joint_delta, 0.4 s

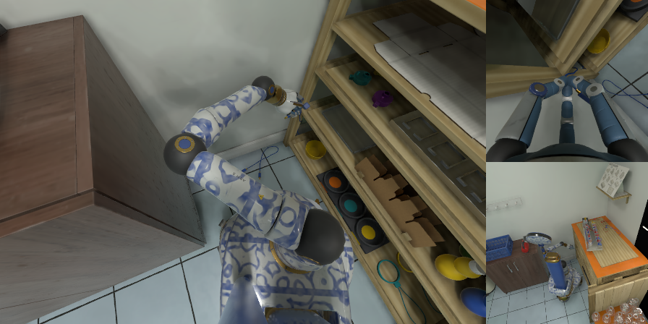R joints -69 80 -84 110 -121 -40 33, 570 -41 407, 35 -63 -70, -34 61 -72, 0, tips 0 -5 148, 5 4 149, -6 4 149. Torso joints 11. Base. Head 3 63. Camera 3 154 1015, 45 2 -89, 5 -100 0

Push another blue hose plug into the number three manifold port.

R502492487495490483503515t500516490i479487484m521488485 E499500
